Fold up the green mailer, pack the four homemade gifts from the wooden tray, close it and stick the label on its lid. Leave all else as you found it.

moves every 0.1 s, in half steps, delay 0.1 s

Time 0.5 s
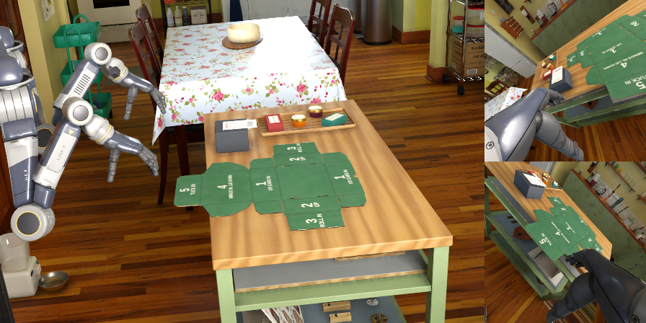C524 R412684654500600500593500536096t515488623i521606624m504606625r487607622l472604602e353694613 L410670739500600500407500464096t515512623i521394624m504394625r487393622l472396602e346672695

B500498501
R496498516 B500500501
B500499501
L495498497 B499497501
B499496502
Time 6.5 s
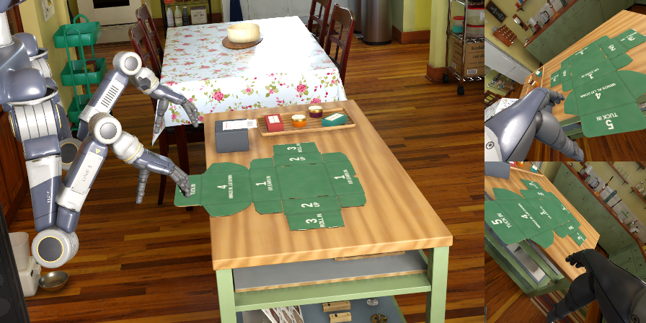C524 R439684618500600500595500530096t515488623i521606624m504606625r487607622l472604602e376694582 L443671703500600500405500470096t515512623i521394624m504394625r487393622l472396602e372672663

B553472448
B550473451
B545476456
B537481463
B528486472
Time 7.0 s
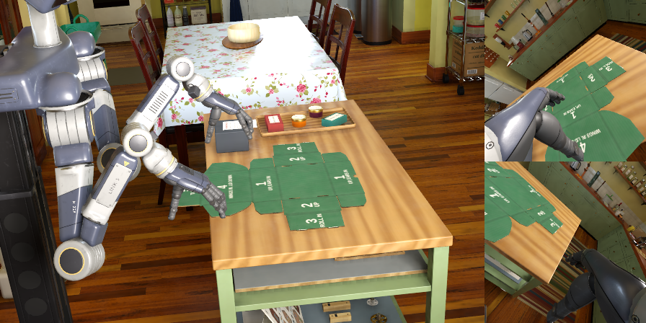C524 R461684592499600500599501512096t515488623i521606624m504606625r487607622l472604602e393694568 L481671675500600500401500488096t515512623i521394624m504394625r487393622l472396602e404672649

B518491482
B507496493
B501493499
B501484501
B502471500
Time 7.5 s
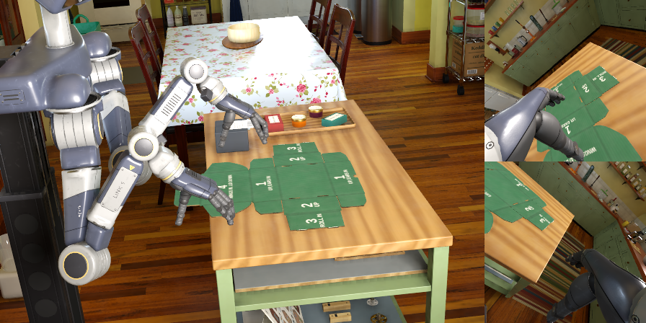C524 R464683585500600500600500507096t515488623i521606624m504606625r487607622l472604602e397694563 L488670667500600500400500493096t515512623i521394624m504394625r487393622l472396602e413673643

B503460499
B505451499
B506446499
B505444499
B505444499
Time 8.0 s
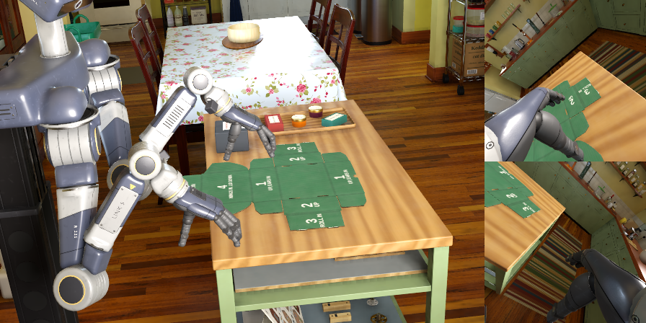C524 R469684559500600500600500507096t515488623i521606624m504606625r487607622l472604602e401694540 L493670641500600500400500493096t515512623i521394624m504394625r487393622l472396602e417672620

B505447500
B504452500
B503460499
B502470499
B502481500
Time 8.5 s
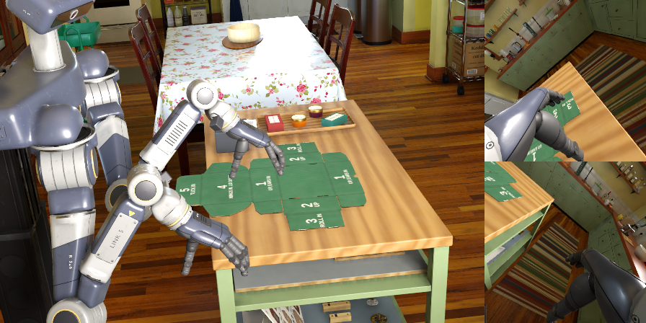C524 R473684532500600501600500507096t515488623i521606624m504606625r487607622l472604602e405694513 L497670614500600501400500493096t515512623i521394624m504394625r487393622l472396602e421672593

B501492501
B500496505
B500493513
B501486522
B501479531
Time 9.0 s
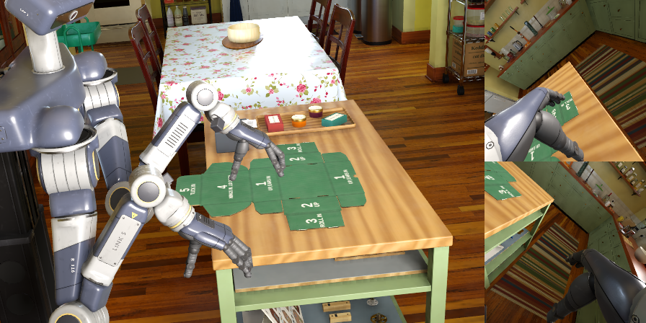C524 R475684532500600500600500510096t515488623i521606624m504606625r487607622l472604602e407694507 L496670614500600500400500490096t515512623i521394624m504394625r487393622l472396602e423672587

B502473540
B503468548
B503464555
B503461562
B504458568
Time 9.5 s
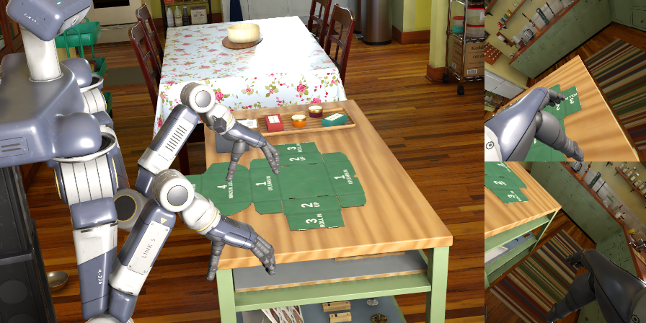C524 R487684531500600500596500527096t515488623i521606624m504606625r487607622l472604602e423694497 L494670616500600500404500473096t515512623i521394624m504394625r487393622l472396602e425672579

B505454572
B505452575
B505450578
B506449579
B506449580
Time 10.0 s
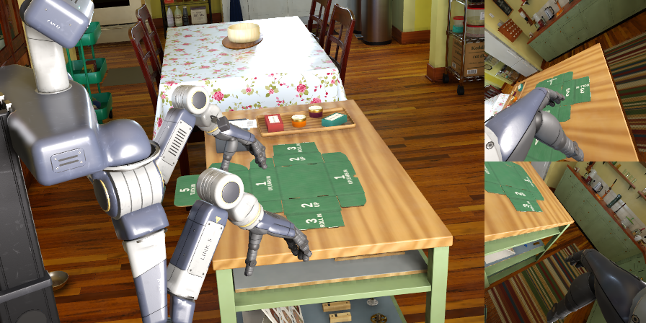C524 R505684537500600500585500553096t515488623i521606624m504606625r487607622l472604602e452694486 L487670620500600500415500447096t515512623i521394624m504394625r487393622l472396602e432672566

B506450579
B505451577
B505453574
B505455570
B504458565
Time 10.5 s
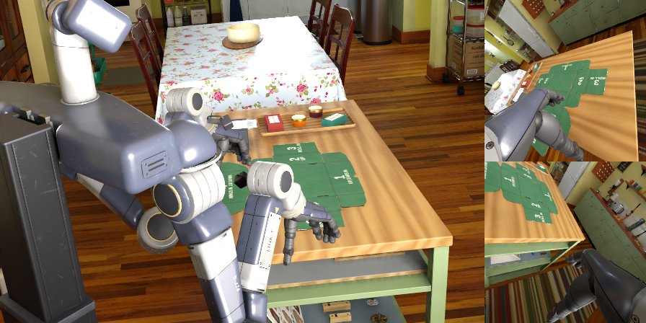C524 R521684549500600500565500576096t515488623i521606624m504606625r487607622l472604602e486694485 L480670623500600500435500424096t515512623i521394624m504394625r487393622l472396602e443672554

B503462560
B504465553
B504470545
B502476537
B501482529
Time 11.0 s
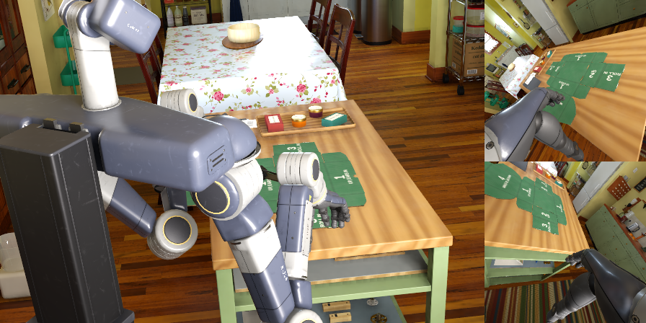C524 R530684559500600500548500588096t515488623i521606624m504606625r487607622l472604602e511694490 L474670623500600500452500413096t515512623i521394624m504394625r487393622l472396602e453672549

B500488520
B500495510
B499498503
B499497502
B500493505
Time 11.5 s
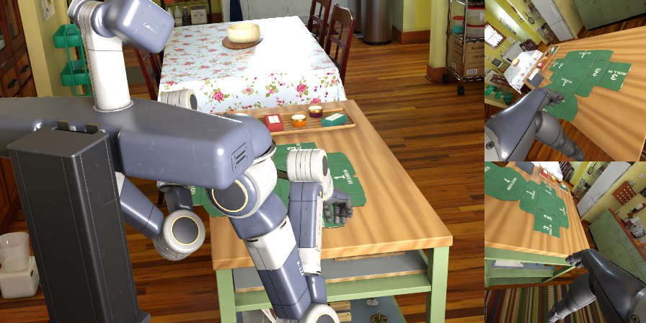C524 R531683562500600500544500590096t515488623i521606624m504606625r487607622l472604602e518694493 L472670624500600500456500410096t515512623i521394624m504394625r487393622l472396602e457672547

B500488508
B500484511
B500480514
B500476516
B500473518
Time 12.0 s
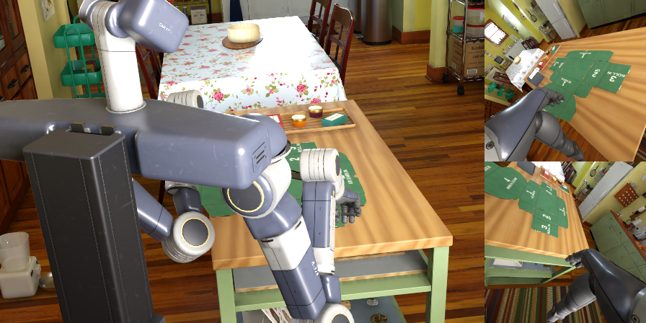C524 R537683562500600500540500592096t515488623i521606624m504606625r487607622l472604602e524694492 L476670621500600500460500408096t515512623i521394624m504394625r487393622l472396602e462672545

B500469521
B500466524
B500462526
B501459529
B502455532
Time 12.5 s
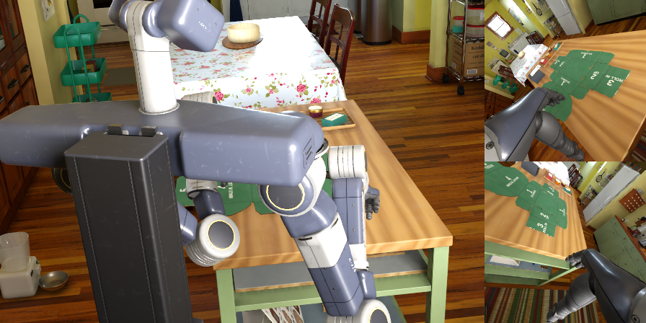C524 R548683565500600499532500595096t515488623i521606624m504606625r487607622l472604602e541694492 L482670618500600500468500405096t515512623i521394624m504394625r487393622l472396602e475672539

B501452532
B500449534
B500447536
B501446538
B502444540
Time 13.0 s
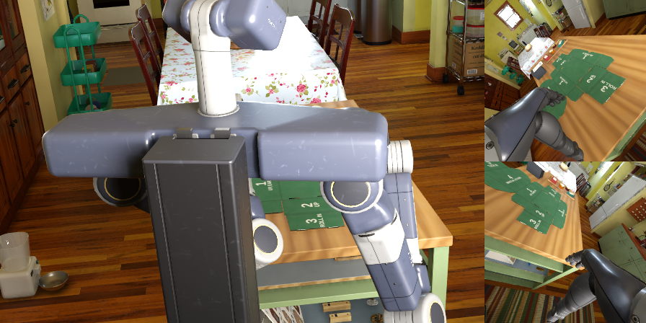C524 R567683567500600500519500598096t515488623i521606624m504606625r487607622l472604602e567694494 L494670611500600500481500402096t515512623i521394624m504394625r487393622l472396602e496672532

B502441541
B501438542
B501435541
B501434543
B503432547
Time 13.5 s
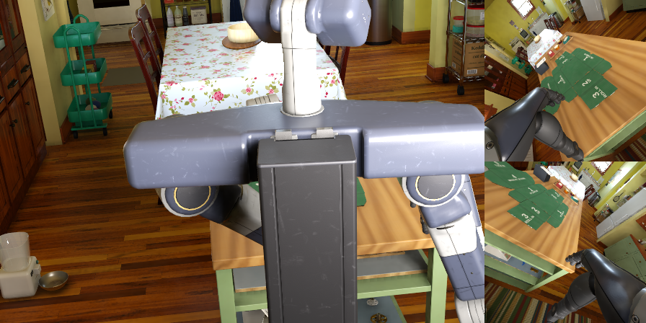C524 R589683573499600500503500600096t515488623i521606624m504606625r487607622l472604602e599694503 L511669605500600501497501400096t515512623i521394624m504394625r487393622l472396602e522672529

B503433548
B502434548
B501434547
B501432547
B502431547
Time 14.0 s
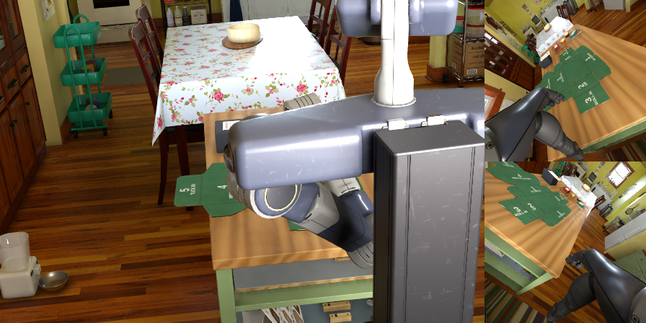C524 R609683587500600500485500599096t515488623i521606624m504606625r487607622l472604602e633694519 L525670603500600500515500401096t515512623i521394624m504394625r487393622l472396602e552673531

B502431547
B502432547
B502433547
B502434546
B502435545
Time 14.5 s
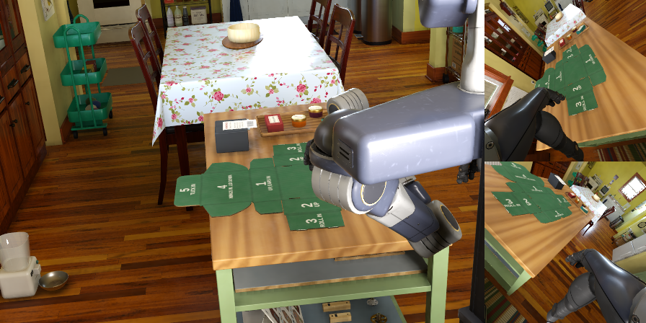C524 R628684603500600500467500594096t515488623i521606624m504606625r487607622l472604602e664694541 L543670605500600500533500406096t515512623i521394624m504394625r487393622l472396602e582673537

B502436544
B502437543
B501438542
B501441541
B501443540
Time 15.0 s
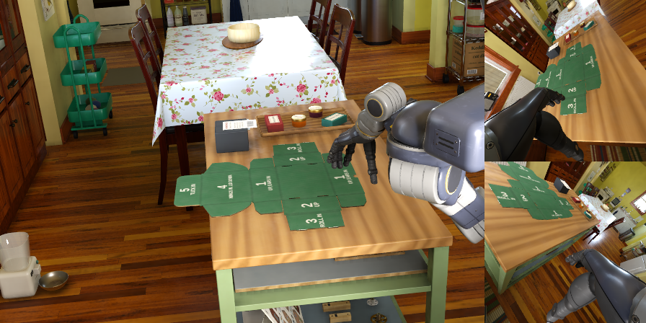C524 R643684621500600499452500588096t515488623i521606624m504606625r487607622l472604602e689694566 L559670608500600500548500412096t515512623i521394624m504394625r487393622l472396602e609673548

B501446538
B501448536
B501451534
B501453532
B500456530
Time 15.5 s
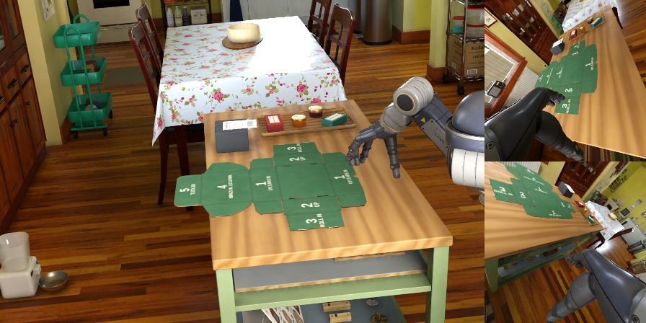C524 R652684637500600500440500580096t515488623i521606624m504606625r487607622l472604602e706694590 L571670613500600500560500420096t515512623i521394624m504394625r487393622l472396602e629673561

B500460528
B500463525
B500467523
B500470521
B500474518
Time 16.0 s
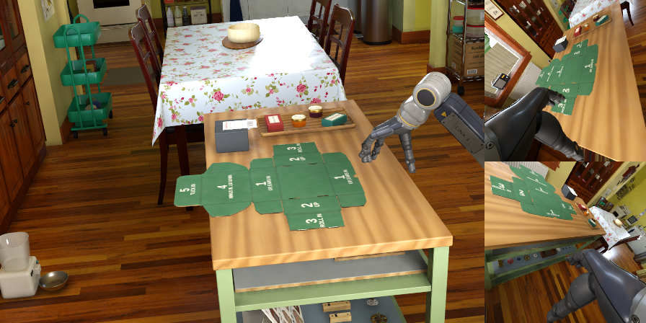C524 R658684649500600499432500574096t515488623i521606624m504606625r487607622l472604602e716694608 L579670617500600500568500426096t515512623i521394624m504394625r487393622l472396602e643673572

B500477515
B500481513
B500485510
B500490507
B500494505
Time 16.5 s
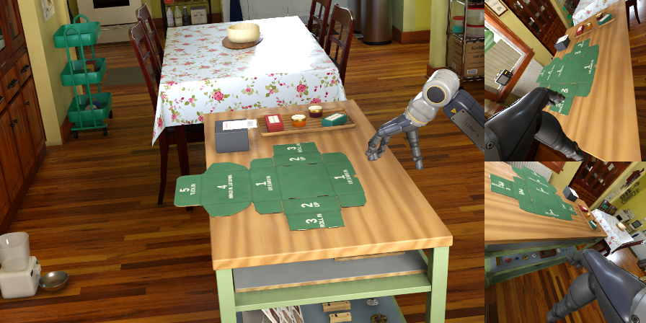C524 R660684656500600499429500570096t515488623i521606624m504606625r487607622l472604602e721694619 L584670620500600500571500430096t515512623i521394624m504394625r487393622l472396602e650673579

hold
hold
hold
hold
hold
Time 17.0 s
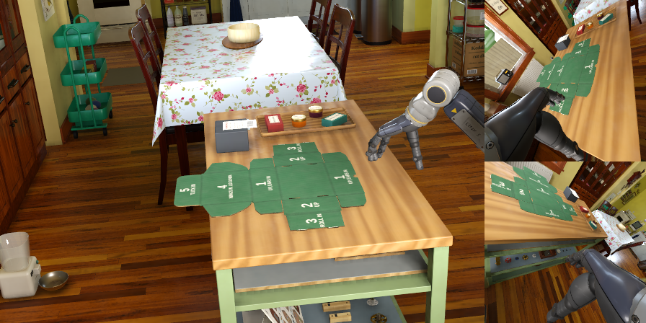C524 R660684656500600500428500570096t515488623i521606624m504606625r487607622l472604602e722694620 L583670620500600500572500430096t515512623i521394624m504394625r487393622l472396602e651673580

B500499502
B500494510
B501487523
B501479535
B502472546
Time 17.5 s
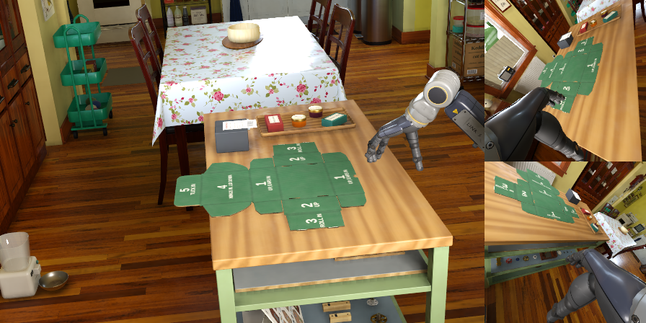C524 R657683658500600500425500566096t515488623i521606624m504606625r487607622l472604602e721694624 L583670617500600500575500434096t515512623i521394624m504394625r487393622l472396602e652673581

B502467555
B503463563
B504459570
B504457574
B504456575
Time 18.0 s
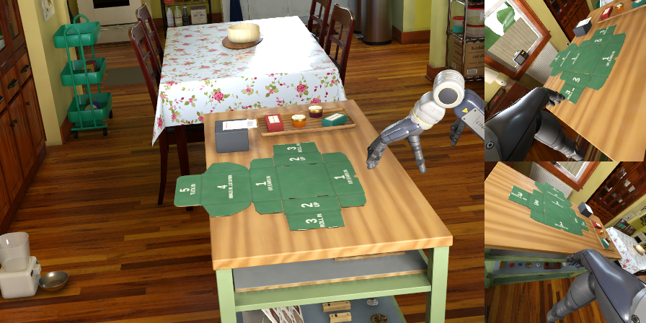C524 R645684667500600500412500547096t515488623i521606624m504606625r487607622l472604602e715694647 L582670611500600500588500453096t515512623i521394624m504394625r487393622l472396602e657673589

B505456575
B505458573
B504460568
B503464561
B502469553
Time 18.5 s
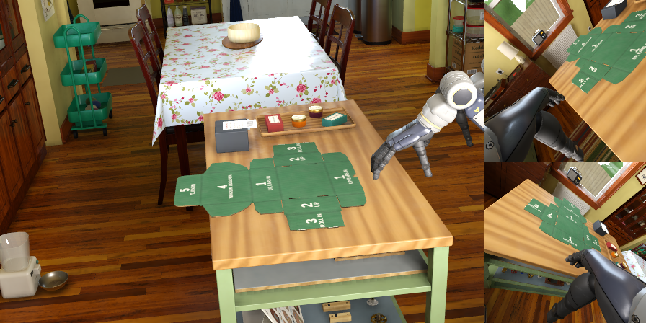C524 R628684674500600499402500521096t515488623i521606624m504606625r487607622l472604602e700694673 L583670602500600499598500479096t515512623i521394624m504394625r487393622l472396602e660673601

B501475543
B501481532
B501489520
B501495509
B501495502
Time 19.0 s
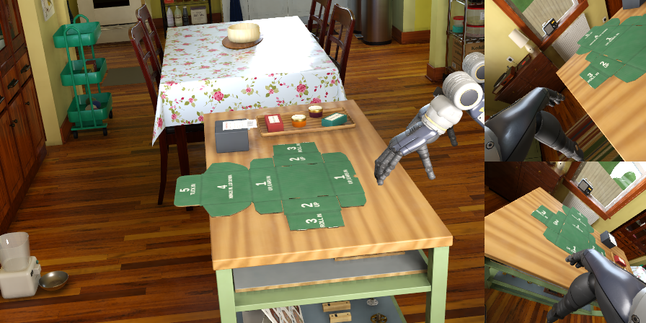C524 R619684674500600500400500508096t515488623i521606624m504606625r487607622l472604602e688694686 L583670597500600500600500492096t515512623i521394624m504394625r487393622l472396602e660672608

B501489501
R499500498 B503480502
B505472504
L500502506 B507464505
B508458507
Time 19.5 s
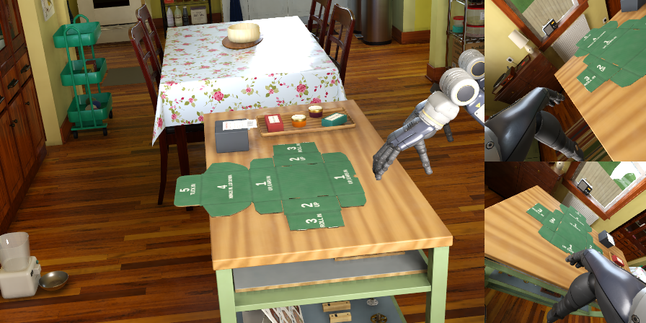C524 R618684683500600500400500507096t515488623i521606624m504606625r487607622l472604602e687694694 L583670605500600500600500493096t515512623i521394624m504394625r487393622l472396602e659672616

B509453508
B509448508
B510444508
B511441509
B512440509
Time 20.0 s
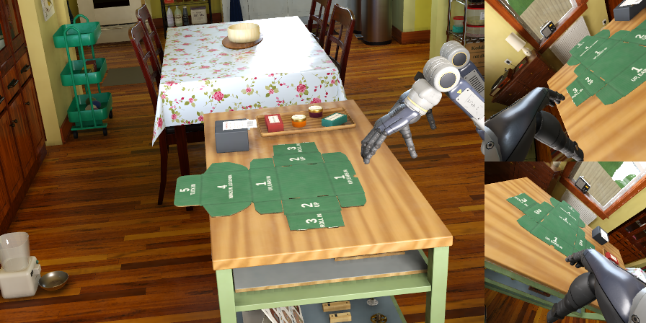C524 R612684709500600500400500504096t515488623i521606624m504606625r487607622l472604602e681694721 L579670630500600500600500496096t515512623i521394624m504394625r487393622l472396602e656672642

B512439509
B511440509
B510441509
B510444508
B510447508
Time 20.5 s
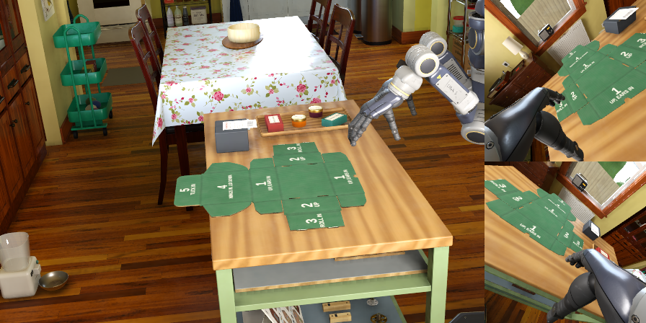C524 R605684740500600500400500501096t515488623i521606624m504606625r487607622l472604602e675694753 L575670660500600500600500499096t515512623i521394624m504394625r487393622l472396602e652672675

B509453508
B508459507
B506465505
B505472504
B504480503
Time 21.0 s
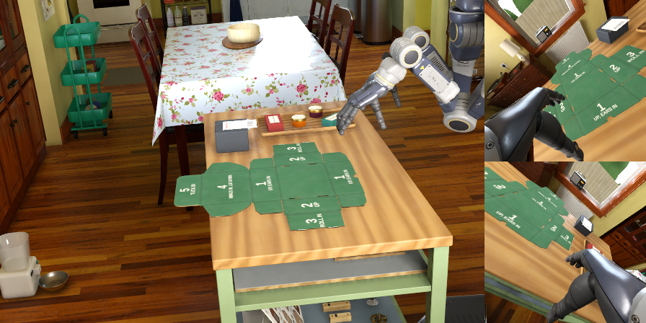C524 R599684761500600500400500498096t515488623i521606624m504606625r487607622l472604602e667694778 L571670680500600500600500502096t515512623i521394624m504394625r487393622l472396602e647672699

B502488502
hold
hold
hold
hold
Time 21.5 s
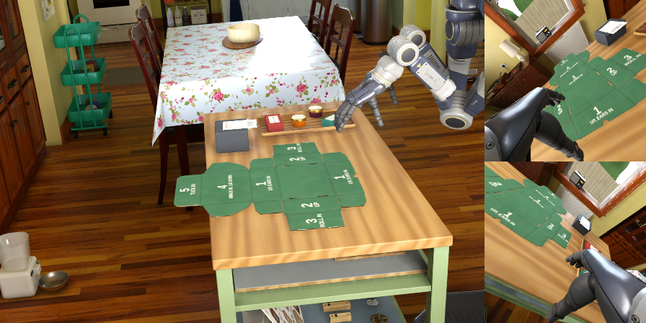C524 R598684764500600500400500498096t515488623i521606624m504606625r487607622l472604602e666694784 L570670684500600500600500502096t515512623i521394624m504394625r487393622l472396602e646672704

hold
hold
hold
hold
hold
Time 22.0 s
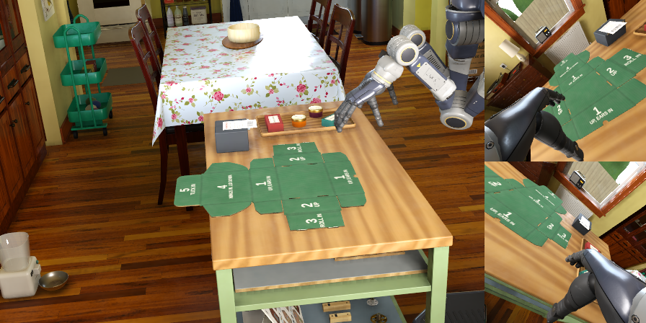C524 R598684765500600500400500498096t515488623i521606624m504606625r487607622l472604602e666694784 L570670684500600500600500502096t515512623i521394624m504394625r487393622l472396602e646672704

Lm500502500
Li498500500m500519499r500511501l500502501
Li496500500m500544485r500542494l502524507
Li495500500m501555462r502563467l506554496
Lm502540457r503550448l507560468
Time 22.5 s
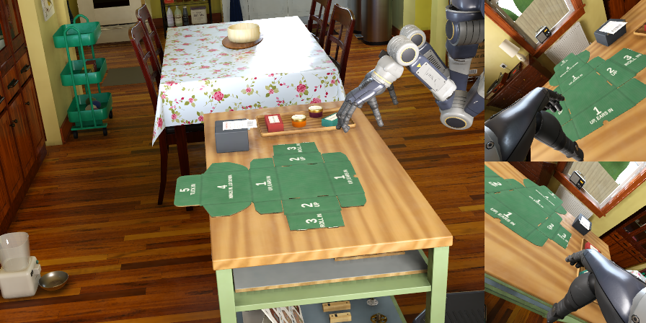C524 R598684764500600500400500498096t515488623i521606624m504606625r487607622l472604602e666694784 L570670684500600500600500502085t515512623i518395624m504429617r487424620l473412608e646672704

Li498500500m502517470l505538455
Lm501504488l501511465
Lm500501494l500500486
Lm500500495r500499495l500499494
Rm500498500
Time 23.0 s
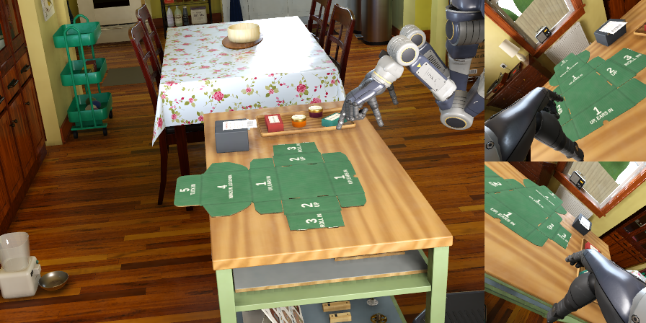C524 R598684764500600500400500498096t515488623i521606624m504606625r487607622l472604602e666694784 L570670684500600500600500502072t515512623i515395624m506457577r490461570l478462563e646672704

Ri498500500m500481499r500489501l500498501
Ri496500500m500456485r500458494l502476507
Ri495500500m502445462r502437467l506446496
Rm502460457r503450448l507440468
Ri498500500m502483470l505462455
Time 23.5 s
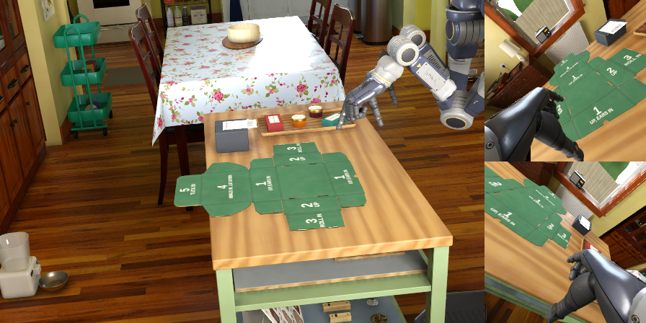C524 R598684764500600500400500498076t515488623i517605624m505552599r488549602l476561605e666694784 L570670684500600500600500502072t515512623i515394624m506456574r490460566l479461560e646672704

Rl501489465
Rm500499494l500500486
Rm500500495r500501495l500501494
L502498499
Rr500500498 L496498501501502502500
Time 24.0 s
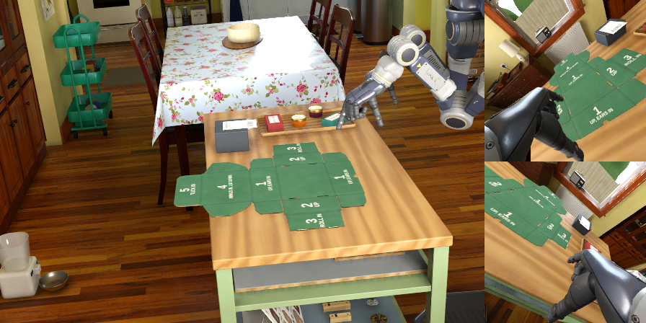C524 R598684764500600500400500498072t515488623i515606624m506543575r490540568l478538561e666694784 L570670684500600500600500502072t515512623i515394624m506456574r490460566l479461560e646672704

Rr500500499 L489496505501506504500
L482492510502508506500e486502494
L473488514502512508500e480504489
L465488517503516510500e477502486
L458486521504518513500e474502485
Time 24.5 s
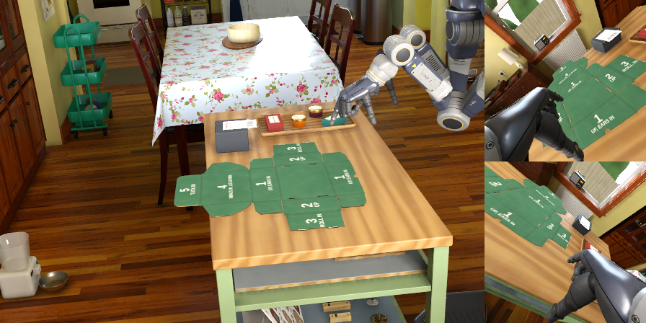C524 R598684764500600500400500498072t515488623i515606624m506544574r490540566l479539560e666694784 L564668687495600501600505494072t515512623i515394624m506456574r490460566l479461560e643673703

L456482526505520515500e471504481
L452480527505524515500e466502479
L449480530507526517500e463502476
L445480533509528516500e462504470
L445482533510528518500e460504464
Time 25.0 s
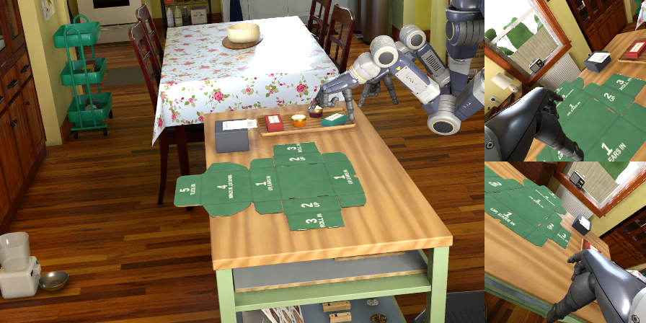C524 R598684764500600500400500498072t515488623i515606624m506544574r490540566l479539560e666694784 L550664696483598508595519473072t515512623i515394624m506456574r490460566l479461560e635673698

L447482531510528518500e461506460
L448484528512530517500e459506456
L449486526515530516500e460504451
L452488521517528516500e461506447
L455490516519526513500e462504443
